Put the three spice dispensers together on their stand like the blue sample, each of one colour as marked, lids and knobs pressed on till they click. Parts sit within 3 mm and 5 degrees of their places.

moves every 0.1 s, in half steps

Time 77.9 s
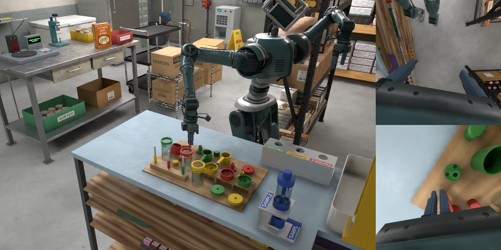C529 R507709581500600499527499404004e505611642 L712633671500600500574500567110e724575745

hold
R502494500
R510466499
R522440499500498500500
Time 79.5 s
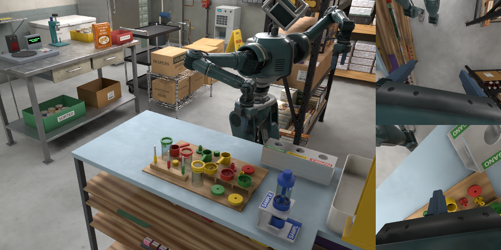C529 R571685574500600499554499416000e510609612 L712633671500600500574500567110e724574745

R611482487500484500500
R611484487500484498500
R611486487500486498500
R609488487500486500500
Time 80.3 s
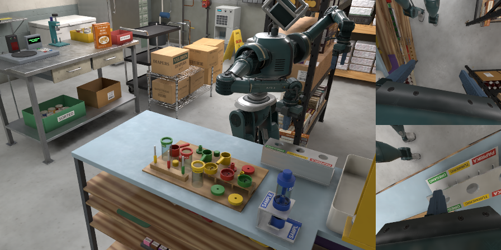C529 R620680569499600499571500429000e546625570 L712633671500600500574500567110e724574745

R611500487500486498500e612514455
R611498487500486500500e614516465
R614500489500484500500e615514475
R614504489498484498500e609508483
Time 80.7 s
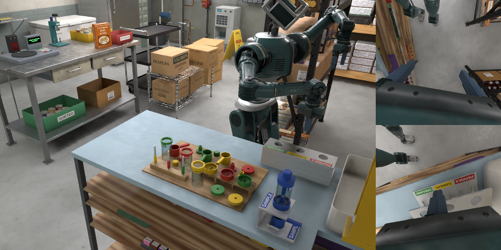C529 R647680566500600499579500439000e570628563 L712633671500600500574500567110e724574745

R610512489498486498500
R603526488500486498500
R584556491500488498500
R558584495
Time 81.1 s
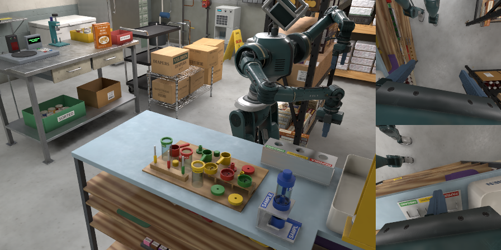C529 R666686564500600499584500446000e591631563 L712633671500600500574500567110e724574745

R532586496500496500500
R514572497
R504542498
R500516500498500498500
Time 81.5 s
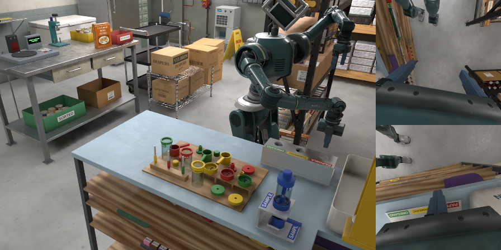C529 R671701564500600499585500447000e597638565 L712633671500600500574500567110e724574745

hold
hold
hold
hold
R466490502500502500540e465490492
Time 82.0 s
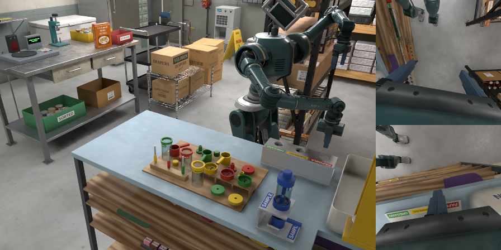C529 R670701564500600499585499447000e596638565 L712633671500600500574500567110e724574745

R430478504500506500540e431480486
R406470506500508500540
R398468506502508500538
R394468506502510500500
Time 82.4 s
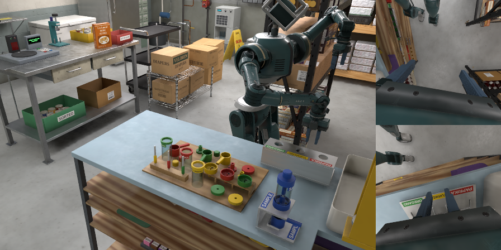C529 R650695565501600499582498442035e578634563 L712633671500600500574500567110e724575745

R392468506500510500500
R392470508500510502500
R392474508502510502500
R390480507502508502500
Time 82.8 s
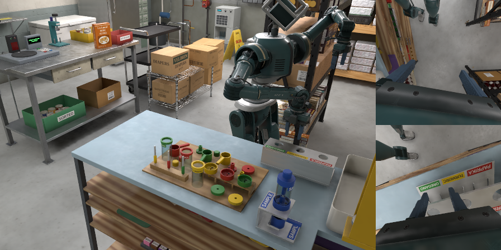C529 R627688567501600499577499436051e555629567 L712633671500600500574500567110e724575745

R388486507502508500500
R388494509500510500500
R390500509500510500500
R390502507502510502500
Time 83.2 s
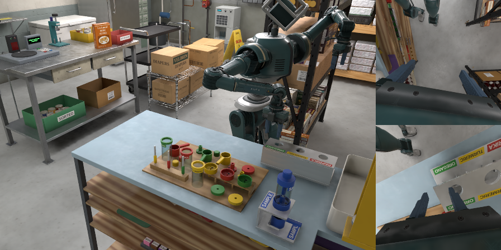C529 R602687568501600499573498431051e532621580 L712633671500600500574500567110e724575745

R390502507502510502500
R390502509500510500500
R388502509500510500500e436462600
R388502507500510502500
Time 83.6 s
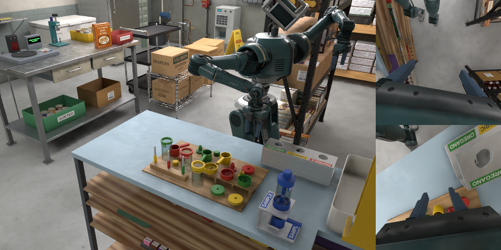C529 R578688570501600499567498426051e515612600 L712633671500600500574500567110e724575745

R390504507502510500500
R390504507502510500500
R390502507500510500500e477472592
R390502507500508502500e483478585
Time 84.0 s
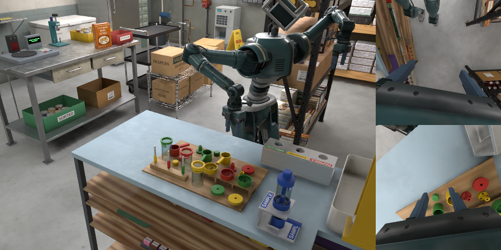C529 R557688571501600499562498422051e508605620 L712633671500600500574500567110e724575745

R388502507500508502500e489482579
R388502507500510500500
R390502507500510500500
R390502507500510500500
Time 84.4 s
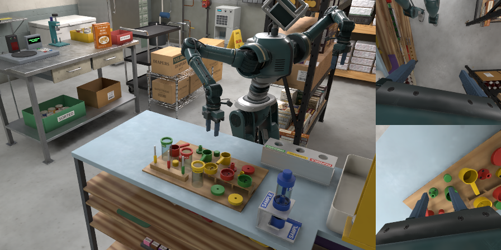C529 R530689573501600499556498417051e506601635 L712633671500600500574500567110e724575745

R390502507500510500500
R390506507500510500500e498512532
R394510506502508502500
R418522505500506502500
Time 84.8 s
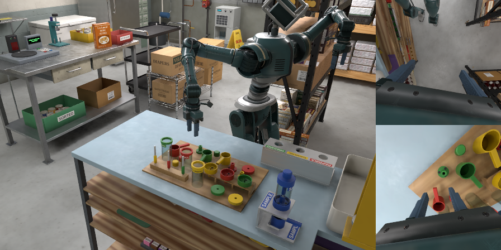C529 R509690574501600499551498414051e506603642 L712633671500600500574500567110e724574745

R444532503500504502500
R470524502
R490508501500502500500
hold
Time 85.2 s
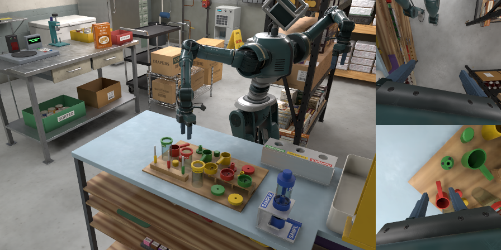C529 R501694575501600499549499413051e506605642 L712633671500600500574500567110e724574745

hold
R502514498500500502495
R500528496500502502500
R500534496500504500500
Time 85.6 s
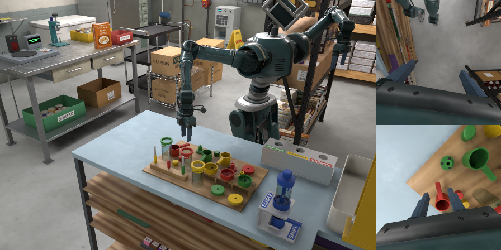C529 R502698574500600499548499412046e505606640 L712633671500600500574500567110e724574745

R500534498500504500495
R500542498
R500548500500500500495
R502536500e498524492
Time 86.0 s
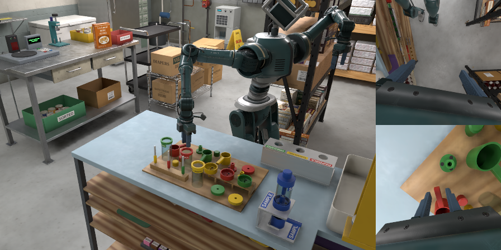C529 R502706574500600499547499412036e505610637 L712633671500600500574500567110e724574745

R500518500498500500495e498516502
R500506500e500502500
R500502500500500500495e500500498
hold
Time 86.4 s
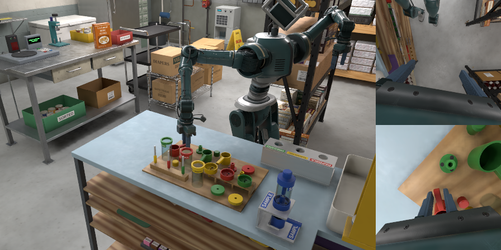C529 R502709574500600498547498412026e505612636 L712633671500600500574500567110e724574745

R500498500500500500495
hold
R500500500500500500495
hold
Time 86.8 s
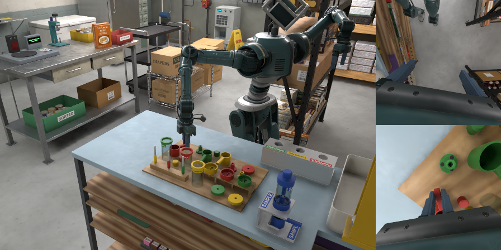C529 R502709574500600499547499412016e505612637 L712633671500600500574500567110e724574745

R500500500500500500495
hold
R500494500
R500466500500500500496
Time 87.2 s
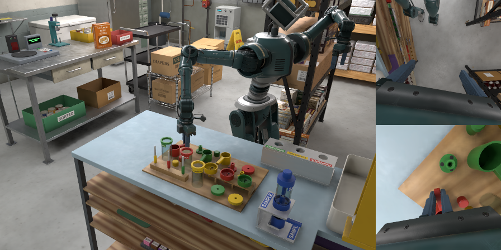C529 R502708574500600499547499412014e505611637 L712633671500600500574500567110e724574745

R500434500
R498410502
R500398502
R506396500
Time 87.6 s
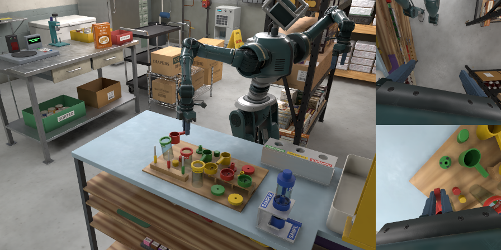C529 R502690574500600498547498412013e506603643 L712633671500600500574500567110e724574745

R520402499500498500500e510468525
R552428497500496500500
R584458495502492500500
R602484492502490500500
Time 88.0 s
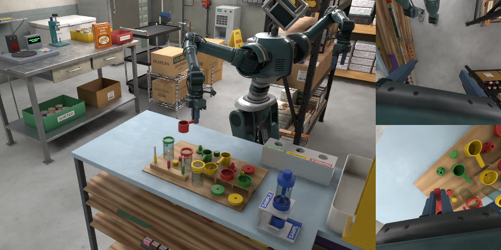C529 R512674574500600499550499413013e508597645 L712633671500600500574500567110e724574745

R608498492500490500500
R608504494498490500500
R608504494500490498500
R608504494500492498500e499510446
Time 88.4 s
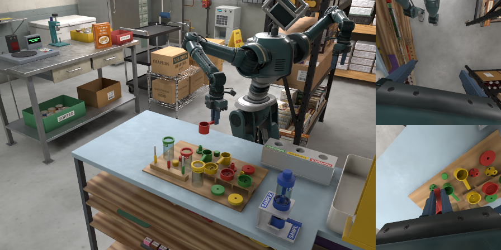C529 R538674572500600499557499418013e508595638 L712633671500600500574500567110e724574745

R608506494500492500500e500514436
R608504492500490500500e504516426
R608504494500490500500e507522417
R606504494500490500500
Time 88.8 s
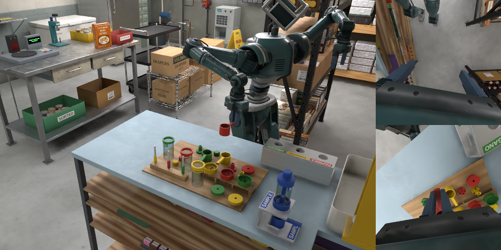C529 R559675570500600499561499421013e509599622 L712633671500600500574500567110e724574745

R606504492498490498500
R606504492500490498500
R608504494500490500500
R608504492500492500500
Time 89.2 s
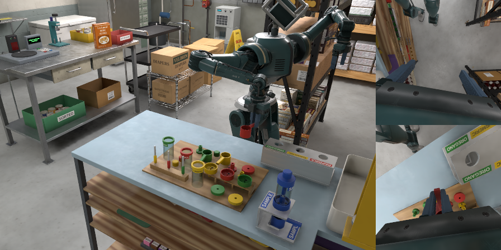C529 R585676569500600499568499427013e516607600 L712633671500600500574500567110e724574745

R606504492498492500500
R606504494498490498500
R608504494500490498500
R608504492500490500500
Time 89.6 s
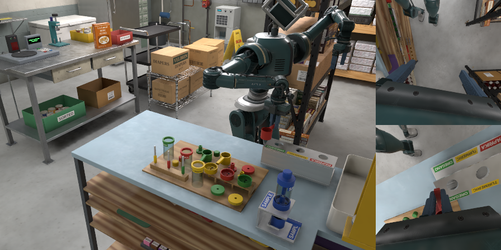C529 R608677567500600499573499431013e532621580 L712633671500600500574500567110e724574745

R610504491500490500500
R610504491498490500500
R608504494498490500500e607534454
R608504494498490498500
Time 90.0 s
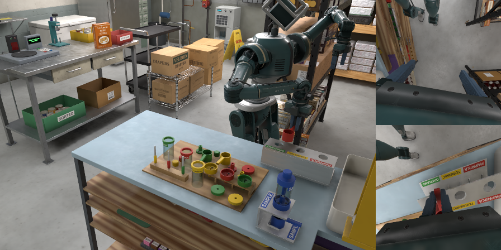C529 R632679566500600498577499437013e555633567 L712633671500600500574500567110e724575745

R608502494500490498500
R608504494500490500500
R608508494500490500500
R604518494498490498500
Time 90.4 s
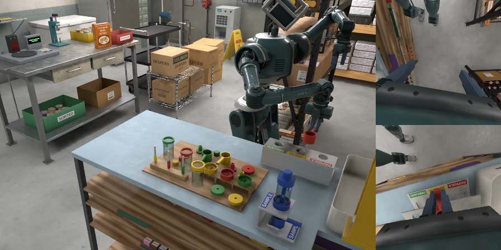C529 R655680564500600499582500443013e579637563 L712633671500600500574500567110e724575745

R596534494498490498500
R574560496
R552582497500496498500
R528584496
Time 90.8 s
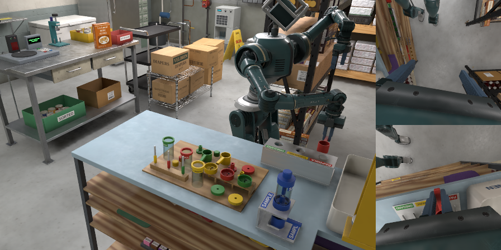C529 R670694563500600499584499446013e595642566 L712633671500600500574500567110e724575745

R512570497e509522510
R504540498500498500500
hold
R498502500500500500500
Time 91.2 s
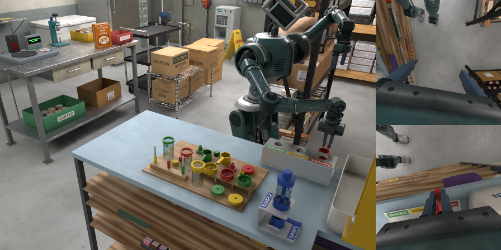C529 R671701563500600499585499447013e596645567 L712633671500600500574500567110e724574745

R498500500
R498502496
R493510480
R488522461
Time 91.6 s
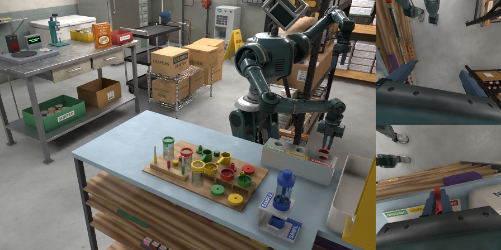C529 R670702560500600499585499447013e596645567 L712633671500600500574500567110e724575745

R483526451
R481526451
R479520455
R478512459
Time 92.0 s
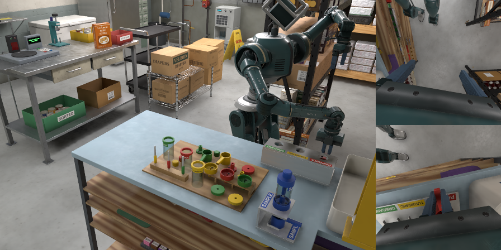C529 R665707550500600499585499447013e593646567 L712633671500600500574500567110e724575745

R480504465
R482502471
R487502479
R491502485
